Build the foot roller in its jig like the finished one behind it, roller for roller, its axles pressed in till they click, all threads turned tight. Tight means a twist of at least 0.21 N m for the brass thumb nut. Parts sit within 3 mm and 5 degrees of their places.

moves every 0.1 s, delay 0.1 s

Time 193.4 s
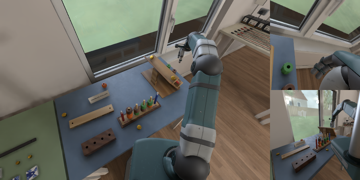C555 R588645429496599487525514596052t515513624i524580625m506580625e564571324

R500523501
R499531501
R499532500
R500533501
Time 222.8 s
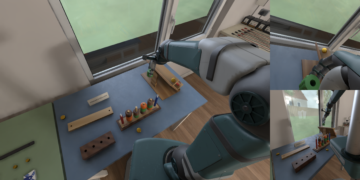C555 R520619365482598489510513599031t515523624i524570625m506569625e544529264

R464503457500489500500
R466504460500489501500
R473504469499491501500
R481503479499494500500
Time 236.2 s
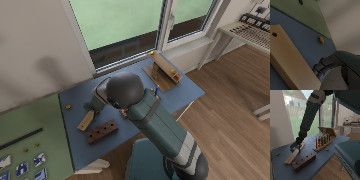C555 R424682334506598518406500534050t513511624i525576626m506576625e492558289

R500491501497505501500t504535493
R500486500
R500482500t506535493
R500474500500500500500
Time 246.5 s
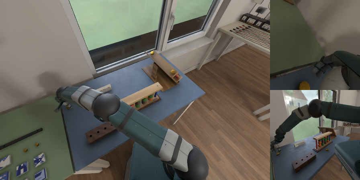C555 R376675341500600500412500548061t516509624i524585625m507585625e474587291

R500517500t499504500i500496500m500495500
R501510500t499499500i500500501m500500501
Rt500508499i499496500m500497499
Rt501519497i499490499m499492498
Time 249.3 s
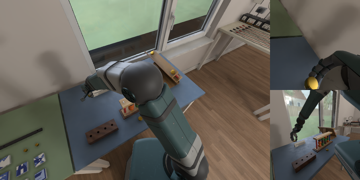C555 R426654349499600500424499565022t515531623i524568625m507568625e502549288

R554479511500508499500
R554479511500509499500
R555480511499510499500t502515496m499493497
R555480511499510499500
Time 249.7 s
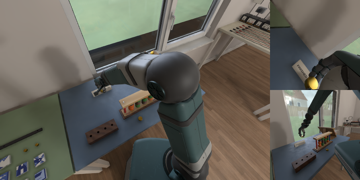C555 R448645353499600500433499574022t515531623i524568625m507568625e516540283

R555480512500510499500
R555480512500510500500
R554481511500511500500
R550483510500510499500
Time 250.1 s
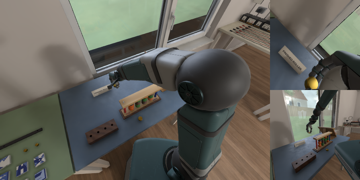C555 R470637357499600500445499583022t516531623i524568625m506567624e529534277

R539487509500508499500
R528491507500506499500
R515495505
hold
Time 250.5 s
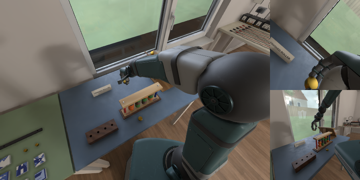C555 R484632360500600500454500589022t516531623i524568625m506567624e536531271

hold
R501500501
hold
hold
B496500500
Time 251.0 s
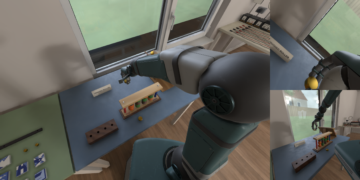C555 R485632360500600500454500589022t516531623i524568625m506567624e536531271

B484500500
B468500500
B454500500
B447500501
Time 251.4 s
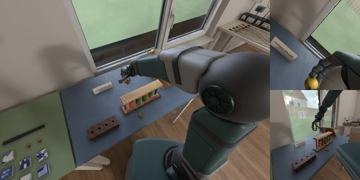C555 R485632360500600500454500589022t516531623i524568625m506567624e536531270

B448500501
B457500500
B472500500
B488500500
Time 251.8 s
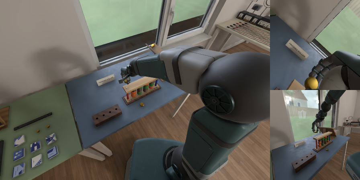C555 R485632361500600500454500589022t516531623i524568625m506567624e536531273

hold
hold
hold
hold
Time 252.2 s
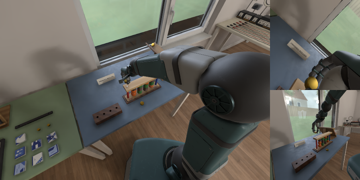C555 R485632360500600500454500589022t516531623i524568625m506567624e536531271

hold
R500502500
R501510499
R502519498
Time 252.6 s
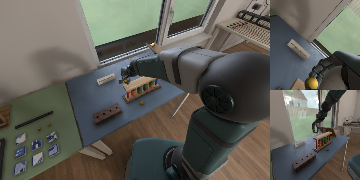C555 R485632360500600500454500589022t516531623i524568625m506567624e536531271

R502521498
R501517499
R501512500
R501508500
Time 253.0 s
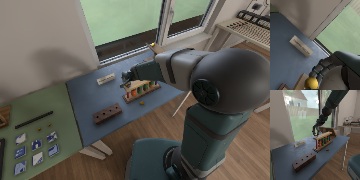C555 R486641360500600500454500589022t516531623i524568625m506567624e534532275

R500506499
R500505499
R500503500
hold
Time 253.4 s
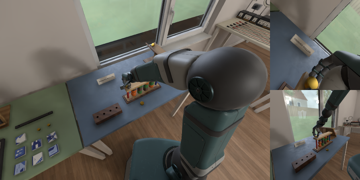C555 R486643360500600500454500589022t516531623i524568625m506567624e533533277

Ri498490497m501494498
hold
Rt501511497i499493499m500495499
Rt500504499i500498500m499498500
R501499500t500499500i500501500m499501500
R500498500t500497500i500503500m500503500
R500497500t500495500i500505500m500505500
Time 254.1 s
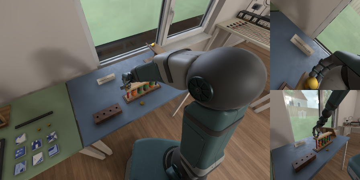C555 R486643360500600500454500589025t516529624i524570625m505569625e533533277

R500493500t500488500i500509500m500510500
R501488500i500507500m501508500
R501482499i500503500m501504500
R502479499500501500500t499496501
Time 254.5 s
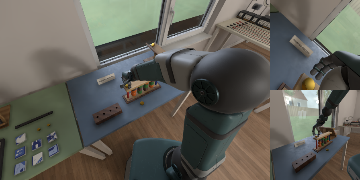C555 R486640360500600500454500589044t516519624i524578625m506578625e534532275

R506480497499503501500
R513486495499506503500
R524495491499510504500m500500501
R533503487498514506500
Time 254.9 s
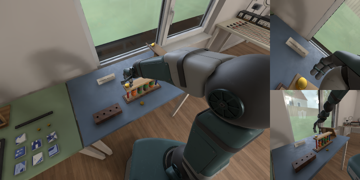C555 R490632358497600500460499591046t515516625i524577625m507578625e537530269

R537511486498516507500
R537518486498517506500
R535524487498516506500
R532528489498514505500
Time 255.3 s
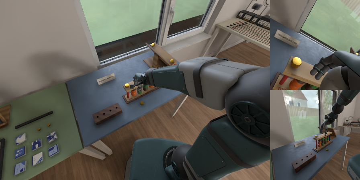C555 R504638352487599499482499598046t515516625i524577625m507578626e542529263

R523531492499510503500
R514534496500506502500
R507539499
R503543500
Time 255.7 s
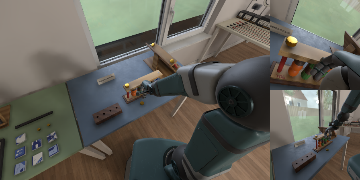C555 R511651349482598500495500600046t515516625i524577625m507578626e541530268

R501543501
R501539500
R501530500
R500522500
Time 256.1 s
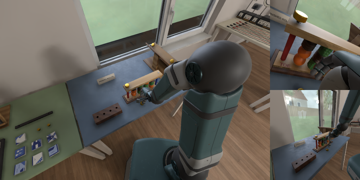C555 R512669349483598499495500600046t515516625i524577625m507578626e536536286

R500513500
R500507500
hold
R500501500
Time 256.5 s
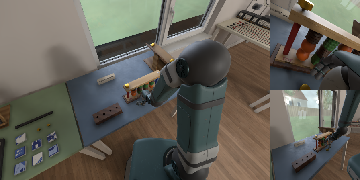C555 R512674349483598500495500600046t515516625i524577625m507578626e534539293

hold
hold
R501509500
R501517499
R500520500
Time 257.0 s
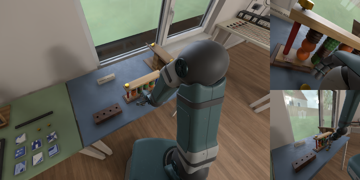C555 R512675349483598500495499600046t515516625i524577625m507578626e534540295

R500517500
R500510499
hold
R500501499
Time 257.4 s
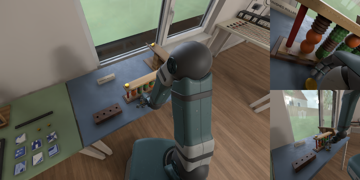C555 R512682349483598500495499600046t515516625i524577625m507577625e532545301

hold
Rt500506500i500495500m500495500
hold
R500501500499500500500t500506500i500495500m500495500
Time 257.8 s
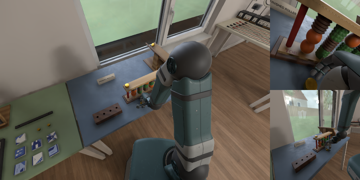C555 R512682349483598500495499600042t515519625i524575625m507576625e532545302

Rt500505500i500495500m500495500
Rt500505500i500495500m500495500
Rt500505500i500495500m500495500
Rt500506500i500495500m500495500
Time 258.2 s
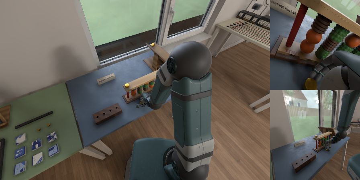C555 R512682349483599500495500600030t515525625i524569625m507571625e532545302

Rt500506499i500495500m500495500
Rt500501499i499500500m500495500
Ri500500499m500495500
Rt501507498i499496499m499499499
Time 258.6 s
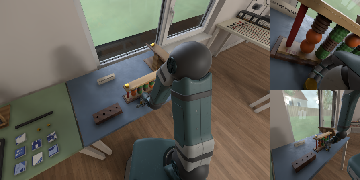C555 R512682349483599500495500600025t515526625i524567626m507567625e532545302

Rt501515496i499492498m499496498
Rt502522494i499489498m499493497
R500500499t502521494i499489497m500492497
R500498499i499488497
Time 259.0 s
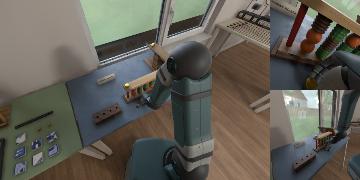C555 R512682349483599499495500600022t515529624i524567626m506566625e532545302

R500491500t502516496i498489497m500493498
R500481500t501513497i498491498m500495499
R500467500
R500456500t502515496m500494498
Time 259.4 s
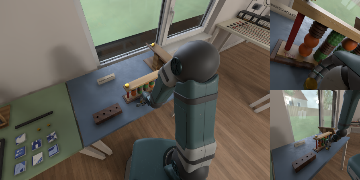C555 R512677349483599499495500600023t515529624i524566626m507566625e533542298

R500449500t502517495i499490497m499493497
R500449500t502519494i498489497m499492497
R500456500t503520494
R501464502i498489497
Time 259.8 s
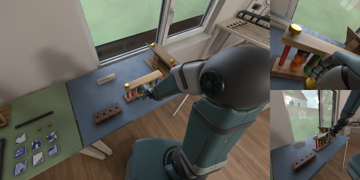C555 R512656349483598499495500600022t514529624i524566626m506566625e539532277

R506470510500502500500
R513472519500505500500
R520474529500507500500
R525474536500508500500
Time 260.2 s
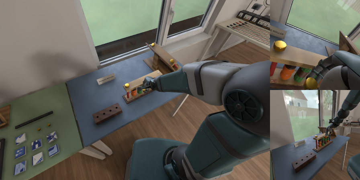C555 R516643354483598500500500600022t515529624i524566626m506566625e542529266

R529476541500509500500
R531478542500509500500
R532479542500508500500
R532480542500508500500
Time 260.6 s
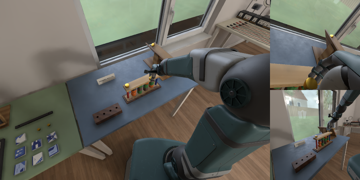C555 R525634369483598502511500599022t515529624i524566626m506566625e543530269

R531482541501507500500
R528485538501506500500
R522489529501504500500
R516492520501503500500
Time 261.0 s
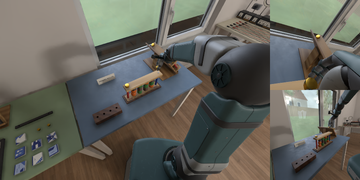C555 R538626388483598503522501598022t515529624i524566626m506566625e545532279

R510495511
R506497506
hold
R501499501500500500500t501519494i498488496
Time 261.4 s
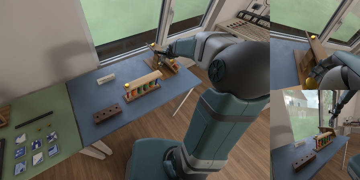C555 R542625393483598504524500597022t515529624i524566626m506566625e546534282

hold
hold
R500511499
R499522499
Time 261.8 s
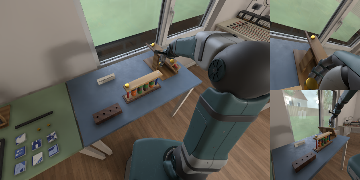C555 R542625393483598504524500597022t514529624i524566625m506566625e546534283

R499529500
R499530500
R499525499
R499518499t502513496i499491497m500495498
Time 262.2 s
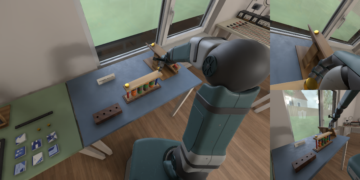C555 R541637392483598504524500597022t514529624i524566625m506566625e546536288

R500511500
R500507500i499491498
R500505500t503514496i499492498
R500505500
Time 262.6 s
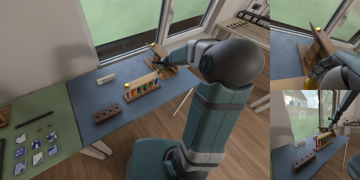C555 R541641392483598504524500597022t514528624i524566625m506566625e546537290

R500503500
hold
Rt502516496i498490498
Rt502518495i498489497m500494498
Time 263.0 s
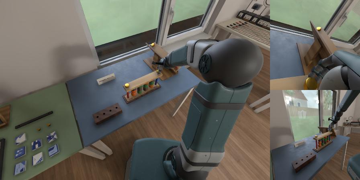C555 R541642392483598504524500597022t514528624i524566625m506566624e546538291

Rt502515497i499492498m500495499
Rt501505499i500497499m500498499
R500500500t500499500i500501500m500501500
Rt500497500i500503500m500503500
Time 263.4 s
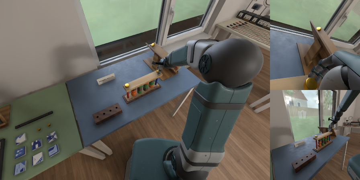C555 R541642392483598504524500597023t514528625i524566626m506566625e546538291

R500498500t500495500i500505500m500505500
R500493500t501483499i500518499m500518500
R500487500500498499500t501477500i500522500m500522501
R499484501498491494500t501482500
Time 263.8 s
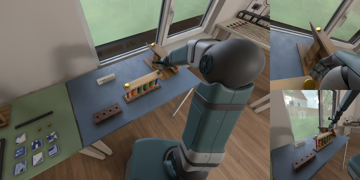C555 R541640392483598504524500597045t515517624i524578626m506578625e546537290

R498483503496482488500
R497486505493472481500
R496490505491464477500
R496493505491457474500
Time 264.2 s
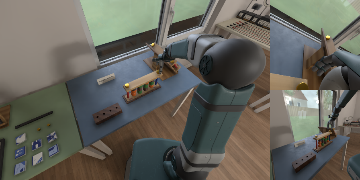C555 R541634393505600495493505600072t515503625i524590626m506590626e545537290

R496496504491453474500
R496497504490451475500
R497498503490450476500
R497499502491449478500
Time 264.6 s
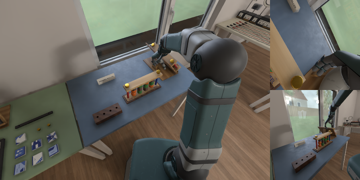C555 R541632395544590499438531572072t515503625i524591626m506590626e543540295

R498500501491448480500
R500500501491448482500
R501500502490447483500
R502500502490447485500
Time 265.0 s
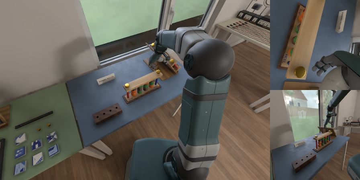C555 R541631397558576529419558509072t515503625i524591626m506590626e541543299

R503501502490447487500
R505500503490447490500
R506500503490448492500
R505500503491454495500
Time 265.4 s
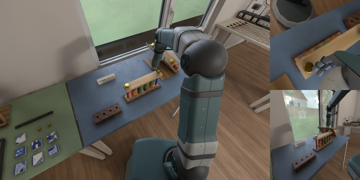C555 R541631399541573554444567452072t515503625i524591626m506590626e541545303

R504500503492462497500
R503500503494473498500
R502500502496482499500
R501500501498490500500
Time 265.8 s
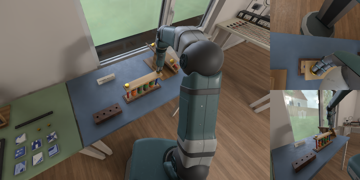C555 R542631400510579560486561422072t515503625i524591626m506590626e542548306

R500500501499495500500
R500500501500498500500
R500500500
hold
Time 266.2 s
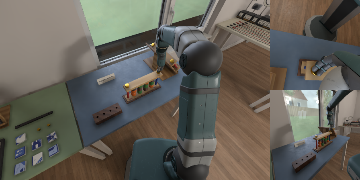C555 R542632401506580560492560420072t515503625i524591626m506590626e542548307

hold
R501504501
R501508501500502500500
R503512501500511500500
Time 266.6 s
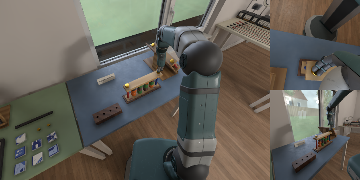C555 R542633401506580560492560421072t515503625i524589626m506590626e542548307

R505514501500524500500
R507514500500540500500m501503500
R509513498500551500500i500509500m501506501
R510509496501556500500i501511499
